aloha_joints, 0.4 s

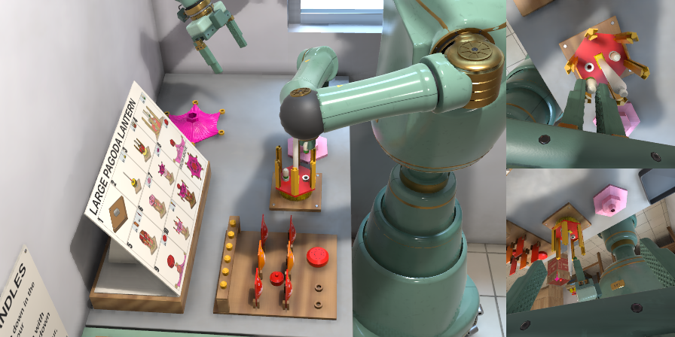R joints 96 30 -99 67 -96 118 30, 482 -171 296, -45 28 -85, -55 -84 2, 110. L joints 89 11 -110 118 102 -98 3, 314 30 167, 11 11 -99, 68 -74 0, 13. Torso joints 420. Base. Camera 474 1182 1220, -2 -72 -70, -100 7 -5
[1.560, 0.196, -1.919, 2.054, 1.783, -1.719, 0.049, 0.12, 1.680, 0.530, -1.723, 1.174, -1.670, 2.068, 0.519, 1.00, 0.420, 0.000, 0.000, 0.000]

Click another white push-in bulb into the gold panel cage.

[1.427, 0.185, -1.980, 1.960, 1.621, -1.666, 0.004, 0.00, 1.680, 0.531, -1.723, 1.174, -1.670, 2.068, 0.520, 1.00, 0.420, 0.000, 0.000, 0.000]
